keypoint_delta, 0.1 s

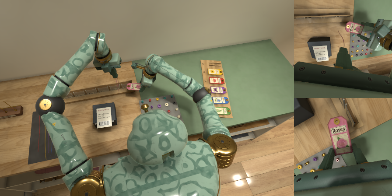R -11 859 581, -31 95 1, 4 1 100, 49. L -138 700 536, 22 98 -1, 98 -22 -4, 0. Base. Camera 964, 2 86 51, 100 -2 0

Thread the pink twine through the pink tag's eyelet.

R496499498500501508499501491 B500500500
